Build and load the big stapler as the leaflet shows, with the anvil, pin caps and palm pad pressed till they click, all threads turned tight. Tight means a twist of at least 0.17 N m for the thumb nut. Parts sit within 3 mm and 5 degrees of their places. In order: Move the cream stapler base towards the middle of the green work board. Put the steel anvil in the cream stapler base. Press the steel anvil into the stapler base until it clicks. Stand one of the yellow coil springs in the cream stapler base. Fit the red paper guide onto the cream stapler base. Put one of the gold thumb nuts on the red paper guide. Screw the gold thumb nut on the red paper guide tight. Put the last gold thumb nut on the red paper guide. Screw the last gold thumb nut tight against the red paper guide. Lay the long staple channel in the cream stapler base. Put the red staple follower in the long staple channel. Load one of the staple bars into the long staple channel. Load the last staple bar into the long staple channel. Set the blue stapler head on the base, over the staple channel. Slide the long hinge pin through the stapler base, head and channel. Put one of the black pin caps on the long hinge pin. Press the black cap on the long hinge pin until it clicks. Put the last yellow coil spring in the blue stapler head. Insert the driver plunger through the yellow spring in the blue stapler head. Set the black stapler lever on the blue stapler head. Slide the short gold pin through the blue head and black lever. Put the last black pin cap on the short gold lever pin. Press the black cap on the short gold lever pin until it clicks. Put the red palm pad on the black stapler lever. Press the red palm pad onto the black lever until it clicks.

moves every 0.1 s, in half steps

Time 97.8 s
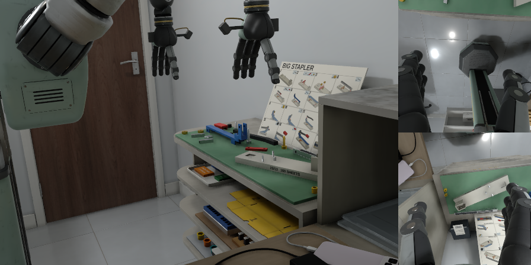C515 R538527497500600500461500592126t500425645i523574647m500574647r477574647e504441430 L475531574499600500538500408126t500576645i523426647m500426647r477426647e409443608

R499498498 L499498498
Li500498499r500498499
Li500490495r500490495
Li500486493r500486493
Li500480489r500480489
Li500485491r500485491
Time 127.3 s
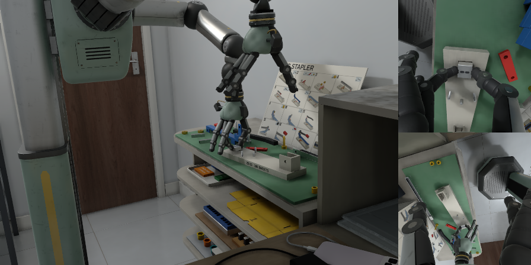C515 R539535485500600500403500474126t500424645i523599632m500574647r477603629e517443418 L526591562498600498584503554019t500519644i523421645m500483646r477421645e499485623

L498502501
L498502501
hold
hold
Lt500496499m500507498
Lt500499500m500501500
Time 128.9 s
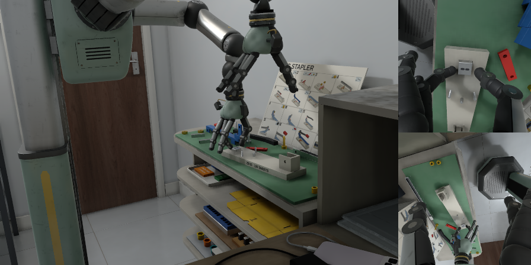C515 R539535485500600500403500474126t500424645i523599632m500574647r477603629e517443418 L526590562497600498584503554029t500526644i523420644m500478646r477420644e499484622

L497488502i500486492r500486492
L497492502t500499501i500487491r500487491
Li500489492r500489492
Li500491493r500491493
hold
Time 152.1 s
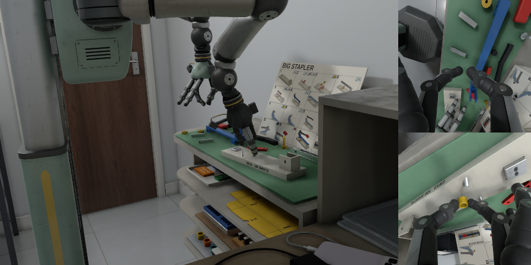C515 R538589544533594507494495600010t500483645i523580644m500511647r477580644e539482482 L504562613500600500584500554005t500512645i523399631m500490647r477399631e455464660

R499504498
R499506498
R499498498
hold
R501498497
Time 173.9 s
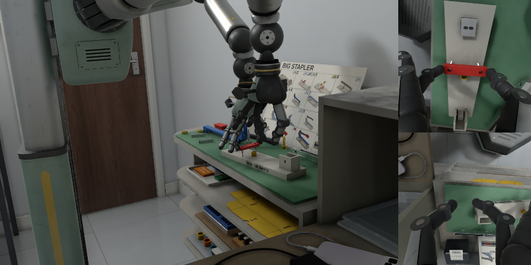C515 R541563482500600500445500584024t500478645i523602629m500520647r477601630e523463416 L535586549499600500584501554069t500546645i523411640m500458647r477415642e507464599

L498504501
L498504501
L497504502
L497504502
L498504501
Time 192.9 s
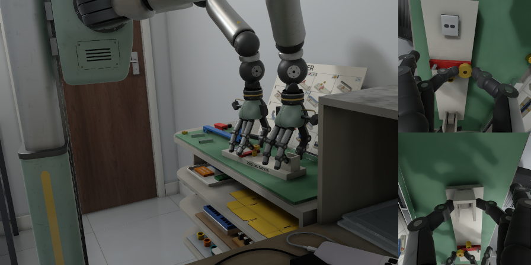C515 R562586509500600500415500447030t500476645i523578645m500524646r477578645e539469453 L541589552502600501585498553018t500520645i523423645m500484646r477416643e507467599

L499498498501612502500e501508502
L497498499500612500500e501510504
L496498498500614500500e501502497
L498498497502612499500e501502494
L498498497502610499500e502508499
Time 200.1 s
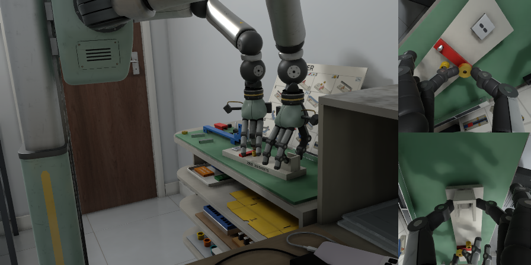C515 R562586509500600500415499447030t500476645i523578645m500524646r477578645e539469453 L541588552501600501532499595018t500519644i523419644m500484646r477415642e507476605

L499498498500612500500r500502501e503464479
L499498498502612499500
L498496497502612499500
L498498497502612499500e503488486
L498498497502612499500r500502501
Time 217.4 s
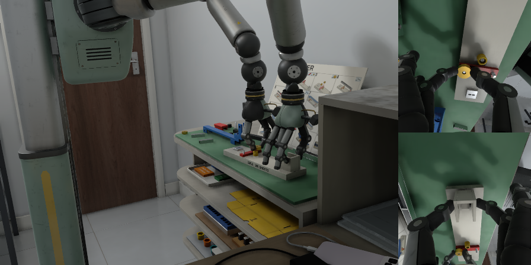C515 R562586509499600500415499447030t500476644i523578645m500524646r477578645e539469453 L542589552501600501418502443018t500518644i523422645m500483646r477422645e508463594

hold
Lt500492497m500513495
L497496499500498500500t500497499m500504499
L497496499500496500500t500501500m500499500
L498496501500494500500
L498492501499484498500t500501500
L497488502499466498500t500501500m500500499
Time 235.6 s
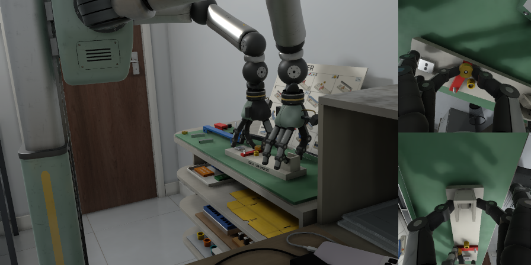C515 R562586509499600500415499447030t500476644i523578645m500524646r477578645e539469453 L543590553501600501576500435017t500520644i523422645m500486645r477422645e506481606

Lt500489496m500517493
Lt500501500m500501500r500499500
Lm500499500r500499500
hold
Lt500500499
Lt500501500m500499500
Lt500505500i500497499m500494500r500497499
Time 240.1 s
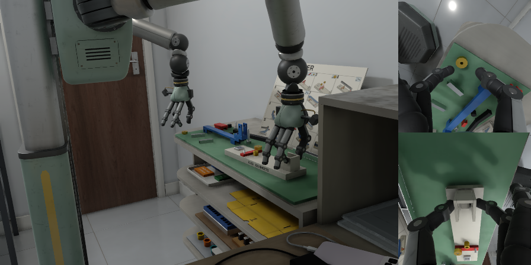C515 R562586509499600500415499447030t500476644i523578645m500524646r477578645e539469454 L482587644501600500561500579035t500527645i523397629m500475647r477399631e420482667

L497508495
L497520492501498502500
L497530492e527502501
L500532493e527498501
L499526496e521504498
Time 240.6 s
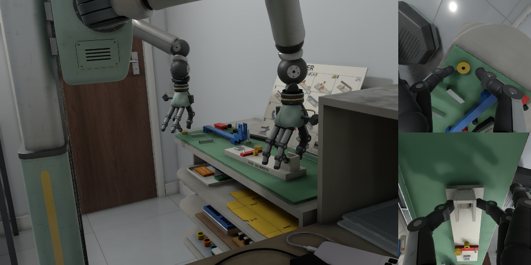C515 R562586509499600500415499447030t500476644i523578645m500524646r477578645e539469454 L481593644500600500560500580035t500527645i523397629m500475647r477399631e424482668

L498518497
L496510498
hold
hold
L499498498t500496500m500504500r500498498
L498496497t500493500m500507500
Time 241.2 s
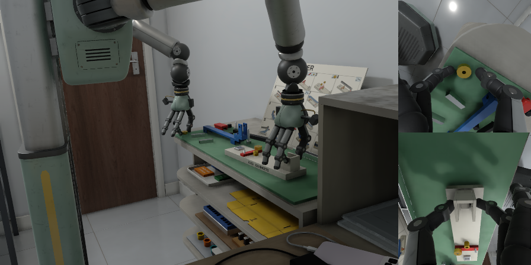C515 R562586509499600500415499447030t500476644i523578645m500524646r477578645e539469454 L481596643500600500561500580034t500527645i523397629m500475647r477399631e425483667

Lt500490500m500510500
Lt500498499m500502499
L499496498t500495499i500502502m500507498r500499499
Lt500493497i500505504m500512495r500502501
Lt500492497i500506505m500513495r500505504
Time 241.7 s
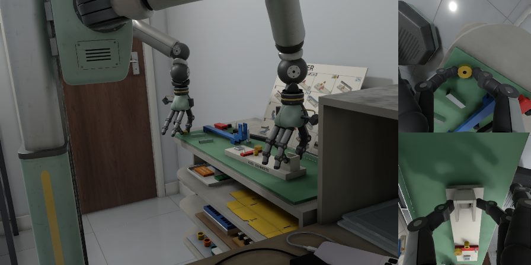C515 R562586509499600500415499447030t500476644i523578645m500524646r477578645e539469454 L481596643500600500561500580021t500521645i523398630m500482646r477401632e424483668

Lt500491497i500506505m500512496r500506505
Li500506505r500504503
Lt500492498i500507505r500503502
Li500507504
Li500507504r500502501
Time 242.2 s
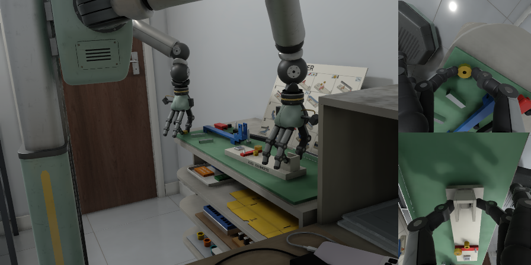C515 R562586509499600500415499447030t500476644i523578645m500524646r477578645e539469454 L481596643500600500561500580019t500519644i523408637m500483646r477410639e424483668

L501494497i500507504r500503502
L499478496i500507504r500504502
L504460488500498500500i500507504r500504502
L517462457500488500500i500506503
L534474425500478500500i500505503r500504502
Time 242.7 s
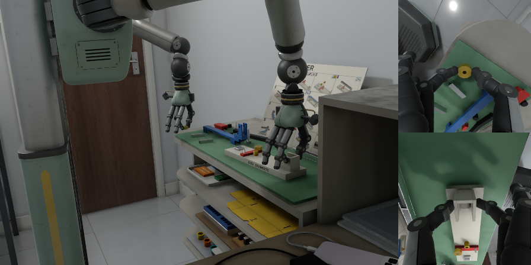C515 R561586509500600499415499447030t500476644i523578645m500524646r477578645e539469453 L483590639500600500557500582019t500519645i523419644m500483646r477415642e425482668

L547484404500470500500
L551486396500462500500i500502501r500504502e615492481
L550488395500456500500
L550486395500454500500r500503501
L548488396498452501500
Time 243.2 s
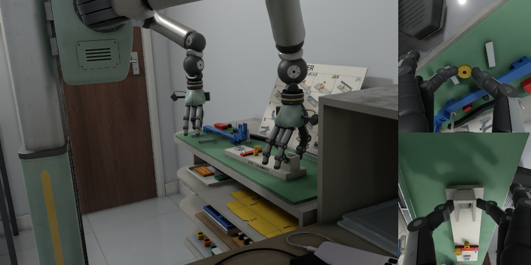C515 R562586509499600500415499447030t500476644i523578645m500524646r477578645e539469454 L497587613500600500525500597019t500519645i523423645m500483646r477420644e454481662

L548488399498450501500r500503501
L546488400499450498500e600502441
L548488399499450498500
L549488400500450500500
L546488400500450500500e585496422
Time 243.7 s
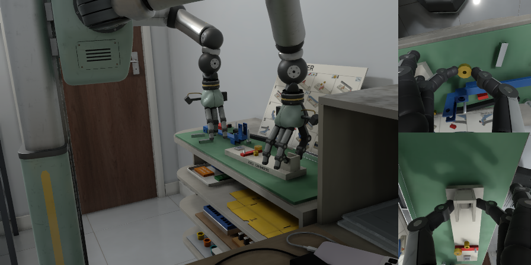C515 R562586509499600500415499447030t500476644i523578645m500524646r477578645e539469453 L511584586500600500479500598019t500519645i523422645m500483646r477422645e481483645

L548488399499452498500e583482411
L548488399499452498500e571494412
Re501504504 L548488396499454498500e567488402
L550488397499460498500e559482401
L547490404499468498500e547496409
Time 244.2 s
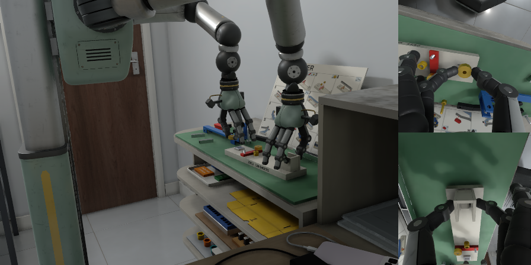C515 R562586509499600500415499447030t500476644i523578645m500524646r477578645e539469453 L525581558500600500441500581019t500519645i523422645m500483646r477422645e501479620

L538494420498474501500e536510424
L523508448498484501500
L511518473499492498500
L502516492
hold
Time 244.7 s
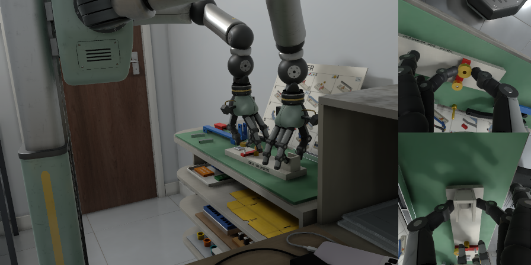C515 R562586509499600500415499447030t500476644i523578645m500524646r477578645e539469453 L531584545500600500430500572019t500519645i523422645m500483646r477422645e506482607

hold
hold
hold
hold
L498498504
hold
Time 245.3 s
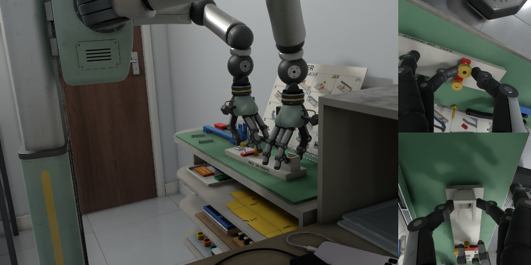C515 R562586509499600500415499447030t500476644i523578645m500524646r477578645e539469453 L531584546500600499430501572019t500519645i523422645m500483646r477422645e506482608

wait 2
L497500502
L497504502499500503500
L498506504498500504500
L499506503496500505500
L499504503
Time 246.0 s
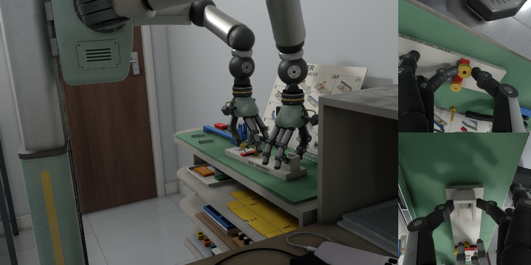C515 R562586509499600500415499447030t500476644i523578645m500524646r477578645e539469453 L531585546498600498430500572019t500519645i523422645m500483646r477422645e505483609

L498504501
hold
L497502499
L497504499
L496504501
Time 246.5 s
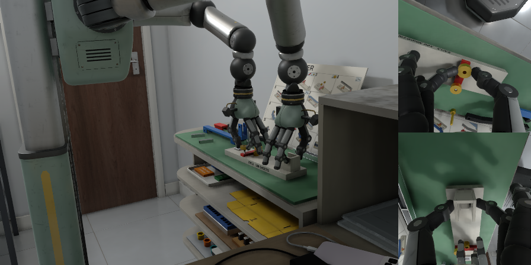C515 R562586509499600500415499447030t500476644i523578645m500524646r477578645e539469453 L531586546497600498430500572019t500519645i523422645m500483646r477422645e505484609

L497504502
L498504501
L498498501
hold
hold
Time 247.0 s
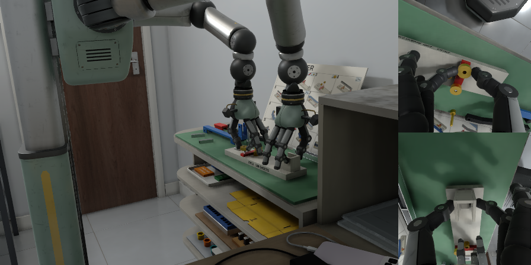C515 R562586509499600500415499447030t500476644i523578645m500524646r477578645e539469453 L531587546497600498430500572019t500519645i523422645m500483646r477422645e505484609

hold
hold
hold
L497494502
L497490502
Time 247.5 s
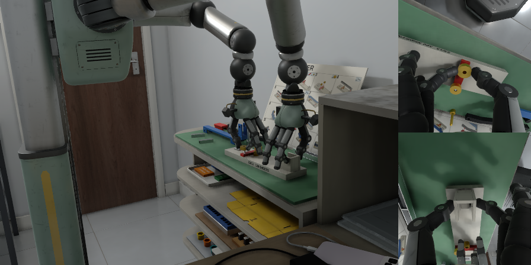C515 R562586509499600500415499447030t500476644i523578645m500524646r477578645e539469453 L531587546497600498430500572019t500519645i523422645m500482646r477422645e505484609

L497488499
L497490499
L497492499
hold
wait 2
L498500501
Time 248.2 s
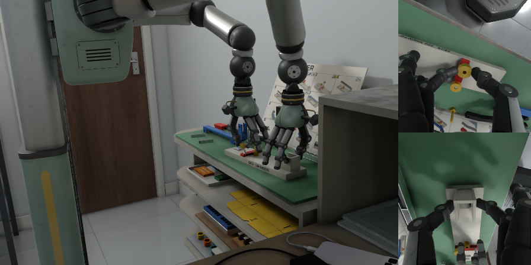C515 R562586509499600500415499447030t500476644i523578645m500524646r477578645e539469453 L531585546497600498430500572019t500519645i523422645m500482646r477422645e505483609

L499504498
L499504498501500497500
L498504501
L497504502
hold
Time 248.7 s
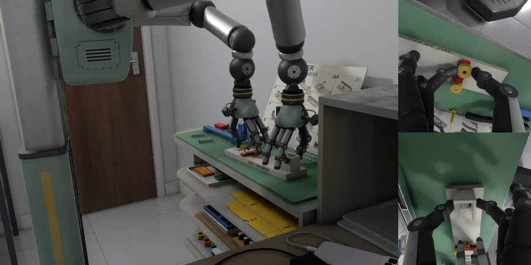C515 R562586509499600500415499447030t500476644i523578645m500524646r477578645e539469453 L531586546498600498430500572019t500519645i523422645m500482646r477422645e505484609

L497502499
L497504499
L498504501
L498504501
hold
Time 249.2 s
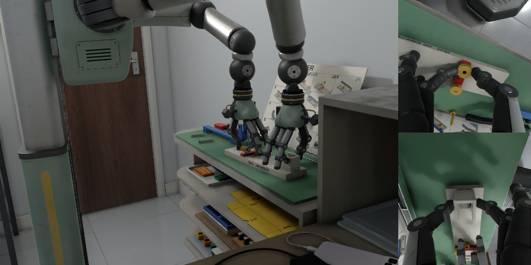C515 R562586509499600500415499447030t500476644i523578645m500524646r477578645e539469453 L531587546498600498430500572019t500519645i523422645m500482646r477422645e505485608

L498502501
L498502501
hold
Lt500494498m500510497
hold
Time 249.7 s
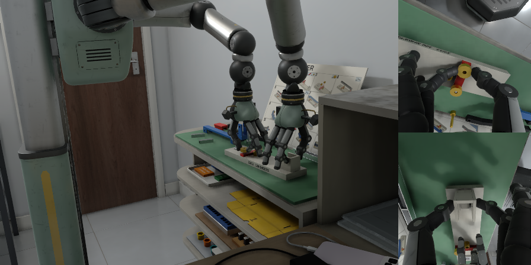C515 R562586509499600500415499447030t500476644i523578645m500524646r477578645e539469453 L531588546498600498430500572019t500519645i523422645m500483646r477422645e505485608

hold
Lt500491497m500514495
Lt500490496m500516494
L498498501500502500500t500489496
L498498501500504500500t500488496m500517494
L498496501500516500500
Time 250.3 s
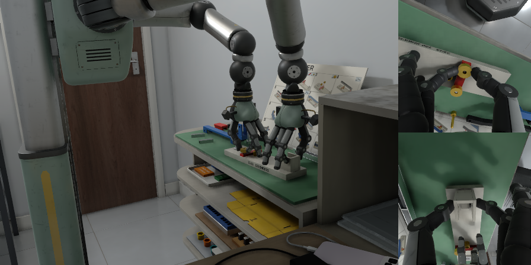C515 R562586509499600500415499447030t500476644i523578645m500524646r477578645e539469453 L531588546498600498431500573019t500519644i523422645m500483646r477422645e505485608

L498496501499536498500
L498498501499568498500
L498498501499596498500e506472487
L497498499498608497500t500490496m500515494
L497496499498612497500e504466485
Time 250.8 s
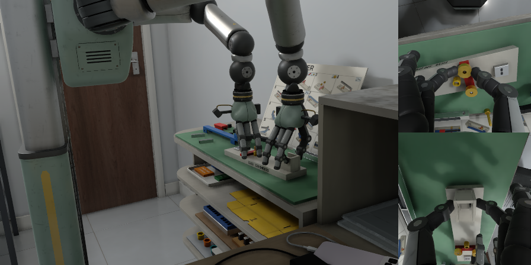C515 R562586509499600500415499447030t500476644i523578645m500524646r477578645e539470453 L531588546498600498492502600018t500519645i523422645m500483647r477422645e506480607

L497496499498612497500
L499498498498612497500t500491497m500514495
L497498499499612498500e504466481
L500496500499612498500
L500496500498612497500
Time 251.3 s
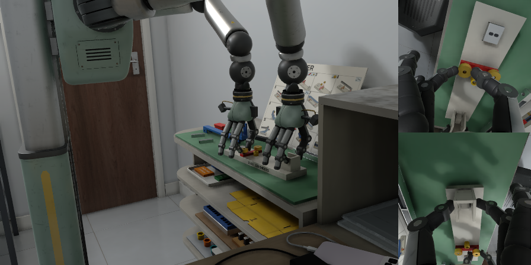C515 R562586509499600500415499447030t500476644i523578645m500524646r477578645e539469453 L531588546498600498582503557019t500519645i523422645m500483647r477422645e507471602

L497498499498612497500e501464473
L497498499498612497500m500514495
L497496499498612497500m500513495e501490487
L498498501498612497500t500492497e501506502
L498498501498612497500e501500497
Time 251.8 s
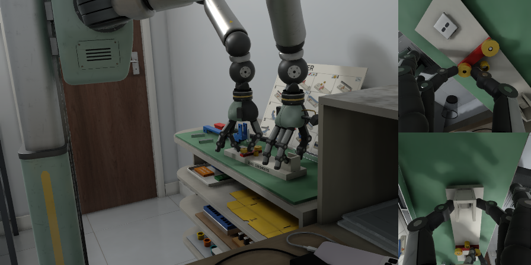C515 R562586509499600500415499447030t500476644i523578645m500524646r477578645e539469453 L531588546498600498590501457019t500519645i523422645m500483647r477422645e507465598

L498496501498612497500e501502497
L498498501499614498500e501508502
L498498501498612497500e501502497
L498498501498612497500e500502500
L497498499498610497500e501500497
